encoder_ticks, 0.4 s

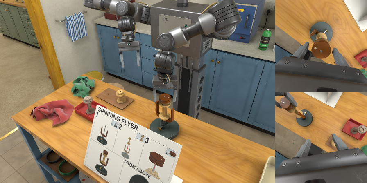R joints 117 22 -95 123 -67 1 -28, 478 -55 1160, 31 29 -91, 69 -72 0, 72. L joints 122 21 -129 103 -57 23 -157, 531 199 1073, 0 0 -100, 56 -83 0, 80. Torso joints 799. Camera 1250 666 1736, -61 -54 -58, -63 77 -6
3374,2295,963,3453,1283,2061,1726,72,3431,2282,578,3224,1396,2307,260,80,799

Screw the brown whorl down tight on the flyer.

3375,2292,964,3453,1282,2061,1729,72,3522,2334,601,3266,1364,2323,281,80,799
